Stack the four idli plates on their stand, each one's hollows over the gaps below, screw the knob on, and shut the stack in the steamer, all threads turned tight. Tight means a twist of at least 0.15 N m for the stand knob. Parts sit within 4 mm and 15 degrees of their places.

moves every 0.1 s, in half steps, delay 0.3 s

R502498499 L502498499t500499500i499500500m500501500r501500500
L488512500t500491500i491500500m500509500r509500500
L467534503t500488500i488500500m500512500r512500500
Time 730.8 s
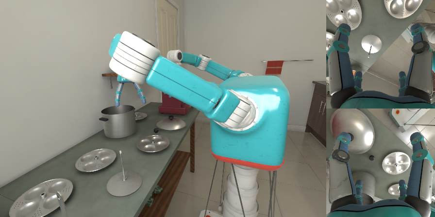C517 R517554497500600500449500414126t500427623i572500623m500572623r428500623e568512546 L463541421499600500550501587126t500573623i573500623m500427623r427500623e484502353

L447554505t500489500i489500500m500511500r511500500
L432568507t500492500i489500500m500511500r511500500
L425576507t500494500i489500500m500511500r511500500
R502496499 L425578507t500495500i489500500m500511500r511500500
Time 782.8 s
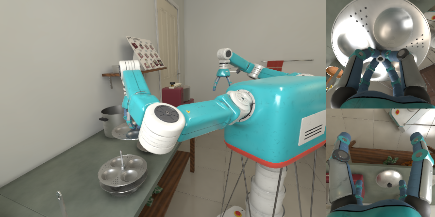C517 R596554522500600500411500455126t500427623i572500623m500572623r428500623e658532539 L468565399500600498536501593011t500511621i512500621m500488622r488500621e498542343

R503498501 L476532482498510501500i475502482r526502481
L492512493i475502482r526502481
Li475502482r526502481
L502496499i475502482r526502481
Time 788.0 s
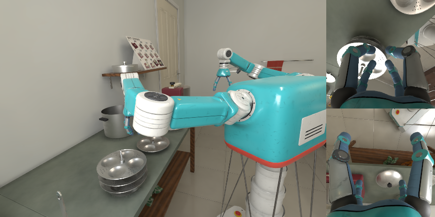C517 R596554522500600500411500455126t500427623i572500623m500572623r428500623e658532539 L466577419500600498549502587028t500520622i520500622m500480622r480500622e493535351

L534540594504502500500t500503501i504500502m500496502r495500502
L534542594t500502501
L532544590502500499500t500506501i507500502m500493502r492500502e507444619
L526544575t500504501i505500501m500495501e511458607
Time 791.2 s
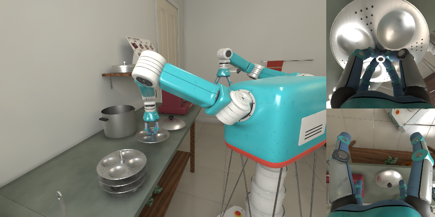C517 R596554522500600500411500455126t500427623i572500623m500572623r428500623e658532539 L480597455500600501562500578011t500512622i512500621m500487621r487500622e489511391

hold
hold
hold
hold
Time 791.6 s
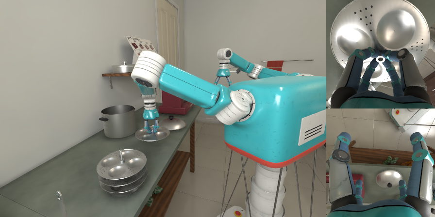C517 R596554522500600500411500455126t500427623i572500623m500572623r428500623e658532539 L480593453500600500565500576011t500511621i511500621m500487621r487500621e489511388

L502496499
hold
hold
hold
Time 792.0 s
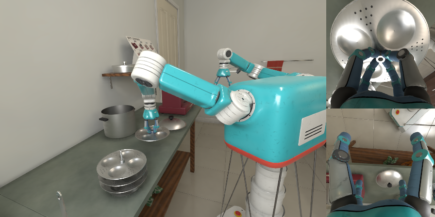C517 R596554522500600500411500455126t500427623i572500623m500572623r428500623e658532539 L480593453500600500565500576011t500511621i511500621m500487621r487500621e489511388

R501492497 L500492500
R501482497e502484499 L501480497e506474506
R501468497e502468496 L501466497e512448512
R503454498e502458496 L502454499e514434513
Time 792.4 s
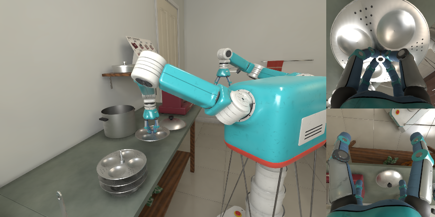C517 R596554522500600500411500455126t500427623i572500623m500572623r428500623e658532539 L480593453500600500565500576011t500511621i511500621m500487621r487500621e489511388

R503448498e500454496 L502446499e514436508
R499444498e500452496 L499444498e512440505
R499452498e500456496 L499450498e510446506
R502458499e501462497 L502458499e507452505
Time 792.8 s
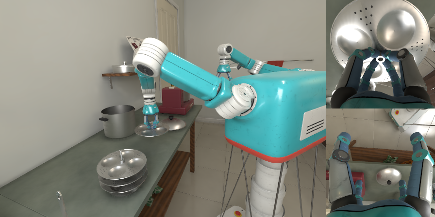C517 R596546522500600500411500455126t500427623i572500623m500572623r428500623e658526538 L480586453500600500565500576011t500511621i511500621m500487621r487500621e491502389

R502460499e501464497 L502460499e506454506
R501460497e501462497 L501460497e506452506
R501458497e501460497 L501456497e506452506
R502458499e501460497 L502456499e506452506
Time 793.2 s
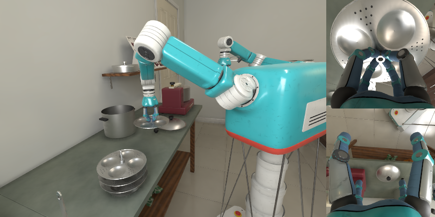C517 R596537522500600500411500455126t500427623i572500623m500572623r428500623e658516537 L480577453500600500565500576011t500511621i511500621m500487621r487500621e493490390

R502460499e502460499 L500458500e507452508
R502468499e502466499 L502466499e504456511
R499480498e503478501 L502480499e503466512
R499492498
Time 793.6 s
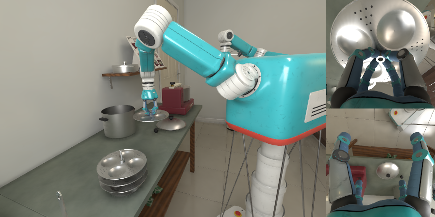C517 R596527522500600500411500455126t500427623i572500623m500572623r428500623e659507537 L480567453500600500565500576011t500511621i511500621m500487621r487500621e494479392

hold
R502496499
hold
hold
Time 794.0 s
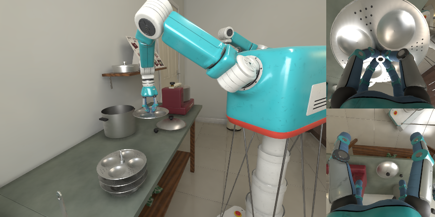C517 R596525522500600500411500455126t500427623i572500623m500572623r428500623e659502537 L480564453500600500565500576011t500511621i511500621m500487621r487500621e495472394

L490498471500486500500
L478500443500472500500
L473502426500466500500
L471502422500462500500
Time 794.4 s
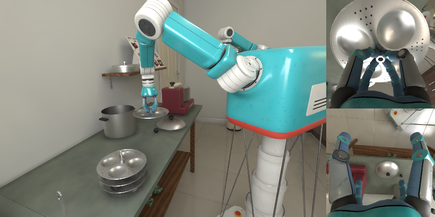C517 R596524522500600500411500455126t500427623i572500623m500572623r428500623e659502537 L480564453500600500565500576011t500511621i511500621m500487621r487500621e495473394

L474504425500462500500e500520428
L476506428499464498500e517490458
L476502431498464501500e528466481
L471502422498460501500e530464485
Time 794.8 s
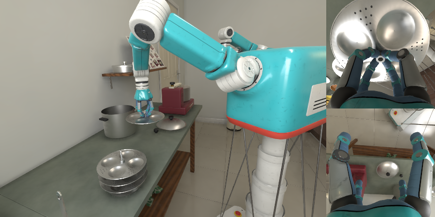C517 R596524522500600500411500455126t500427623i572500623m500572623r428500623e659502537 L474566437501600501541499591011t500511621i511500621m500487621r487500621e493477378

L465504409500456500500e532468484
L463508401500452500500
L464508398498450501500
L465510400498450501500
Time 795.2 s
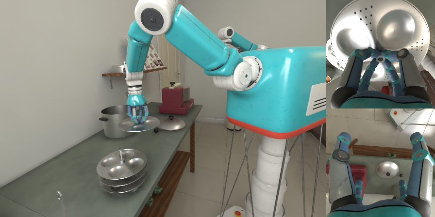C517 R596524522500600500411500455126t500427623i572500623m500572623r428500623e659502536 L468567422501600501514499599011t500511621i511500621m500487621r487500621e498473371

L463512401500450500500
L467516412500456500500
L476520435499466498500
L487518461499480498500t500482487i477500484m501526481
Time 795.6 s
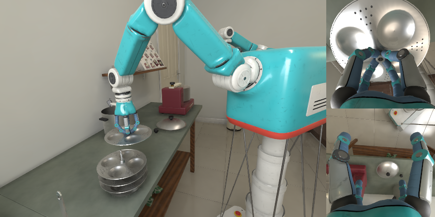C517 R596524522500600500411500455126t500427623i572500623m500572623r428500623e659502536 L460570400501600501477499597011t500511621i511500621m500487621r487500621e503468368

L495506484498492501500
hold
L502496499
hold
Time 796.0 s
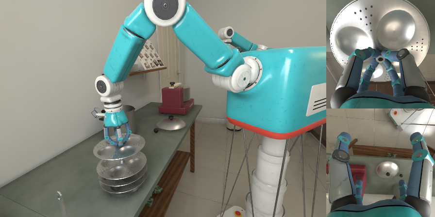C517 R596524522500600500411500455126t500427623i572500623m500572623r428500623e659502536 L456575388501600502457499590011t500511621i511500621m500487621r487500621e503470366

L500500500
L501504502
L501506502499500498500
L501508502
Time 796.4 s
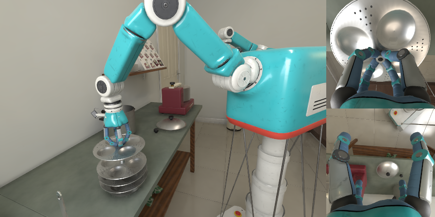C517 R596524522500600500411500455126t500427623i572500623m500572623r428500623e659502536 L456575388501600501457499590011t500511621i511500621m500487621r487500621e503470366

L501508502
L502508499500502500500
L502508499
L502508499
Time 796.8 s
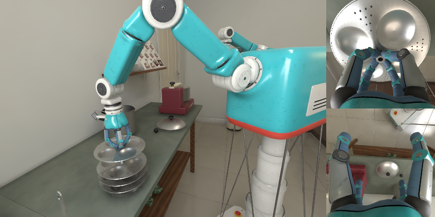C517 R596524522500600500411500455126t500427623i572500623m500572623r428500623e659502536 L456577389502600501457500590011t500511621i511500621m500487621r487500621e501471367

L500508500
L502508499
L502508499
hold
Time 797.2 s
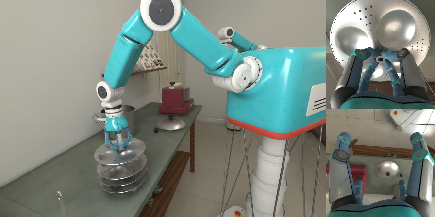C517 R596524522500600500411500455126t500427623i572500623m500572623r428500623e659502536 L456579389502600500457500590011t500511621i511500621m500487621r487500621e500473367

hold
L502500499
L502510499
L501522497
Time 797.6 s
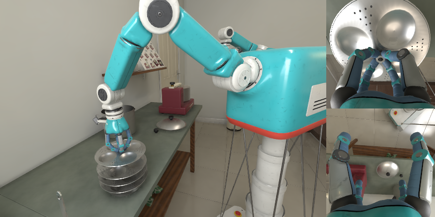C517 R596524522500600500411500455126t500427623i572500623m500572623r428500623e659502536 L456581389502600500457500590011t500511621i511500621m500487621r487500621e499474367

L499522498
L500516500t500486491i482500489m501521486r520500487
Lt500495497i494500497m500508496r507500496
Lt500501500i501500500m500499500r499500500
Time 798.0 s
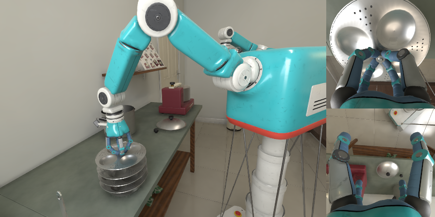C517 R596524522500600500411500455126t500427623i572500623m500572623r428500623e659502536 L456585389502600500457500590011t500511621i511500621m500487621r487500621e498476366

Lt500502500i502500500m500498500r498500500
Lt500503500i503500500m500497500r497500500
Lt500503500i504500500m500496500r497500500
Lt500503500r497500500
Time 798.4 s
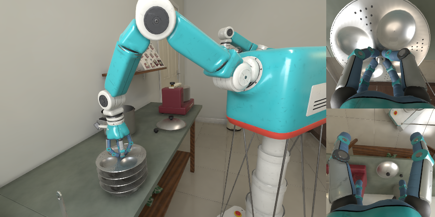C517 R596524522500600500411500455126t500427623i572500623m500572623r428500623e659502536 L456586389502600500457500590013t500512621i512500621m500486622r486500622e497477366

Lt500503500i504500500r497500500
hold
hold
hold
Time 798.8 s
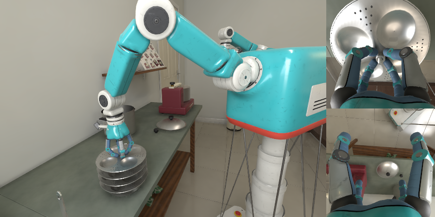C517 R596524522500600500411500455126t500427623i572500623m500572623r428500623e659502536 L456586389502600500457500590021t500516621i516500621m500482622r482500622e497477366

hold
L500468500t500510501i510500501m500489501r490500501
L500442507500496500500t500513501i512500501m500487501r488500501
L494452545500486500500t500512501i511500501
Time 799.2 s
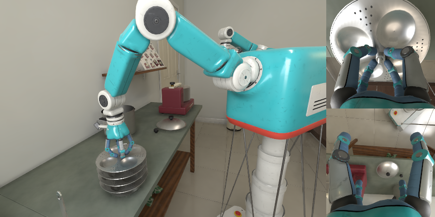C517 R596524522500600500411500455126t500427623i572500623m500572623r428500623e659502536 L456586389502600500457500590023t500518621i519500621m500482622r481500622e497477366

L487482589500478500500t500497501i497500501m500503501r503500501
L482504608499474498500t500497501i497500501m500504501r504500501
L487508609499472498500t500496500r505500500
L494504605502472499500i499500500m500502500
